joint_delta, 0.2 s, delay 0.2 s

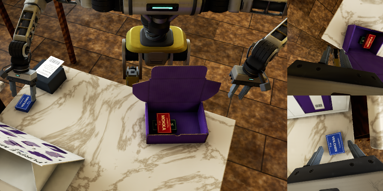R joints 107 120 -124 107 -108 50 9, 273 -573 51, 39 -11 -92, -28 -96 0, 79. L joints 110 75 -110 123 -83 76 46, 370 271 183, 8 -17 -98, -2 -99 17, 30. Torso joints 423. Base. Camera 984 -91 987, -61 2 -80, 1 100 2

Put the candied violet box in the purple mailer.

R513464426462485437526500 B500500500
